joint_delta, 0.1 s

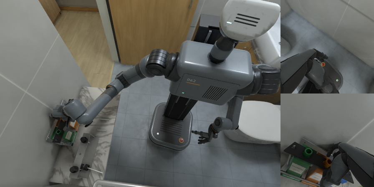R joints -6 40 24 108 -2 -98 69, 385 -657 959, 4 -14 -99, 1 -99 14, 28, tips 17 16 108, 27 76 109, 6 44 74, -13 40 66. L joints -55 15 -8 118 -151 50 -109, 195 139 662, 11 -76 -64, -26 -64 72, 96, tips 17 13 122, 29 -106 123, 6 -107 125, -18 -107 121. Torso joints 655. Base. Camera 510 -174 1700, -46 -15 -87, -28 96 -2

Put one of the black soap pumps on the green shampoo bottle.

R504504503503503493496499t500500500i499500500m500500499r500500500 B500500500
